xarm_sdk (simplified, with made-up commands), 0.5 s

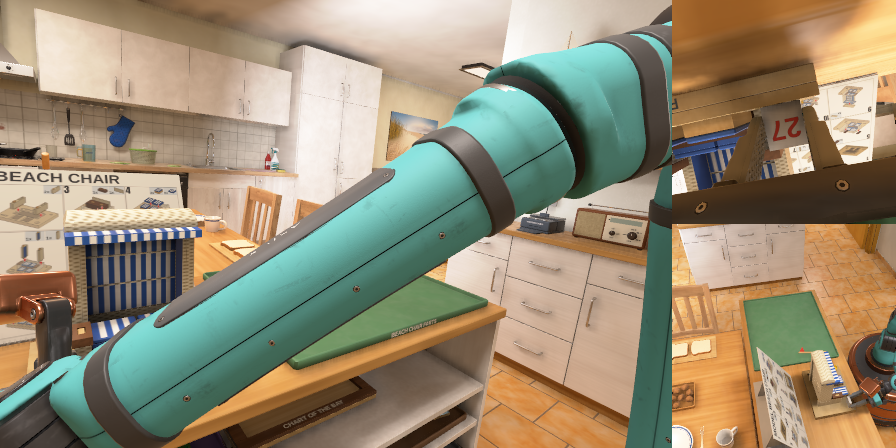R 302 631 847, 83 38 -40, -42 91 0, 35. Base. Camera -127 427 1136, 95 -24 -18, -22 -97 9
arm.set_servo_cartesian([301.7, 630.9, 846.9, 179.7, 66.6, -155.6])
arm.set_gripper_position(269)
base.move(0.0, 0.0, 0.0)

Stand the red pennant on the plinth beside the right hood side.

arm.set_servo_cartesian([302.0, 631.2, 849.6, 179.7, 66.0, -155.5])
arm.set_gripper_position(385)
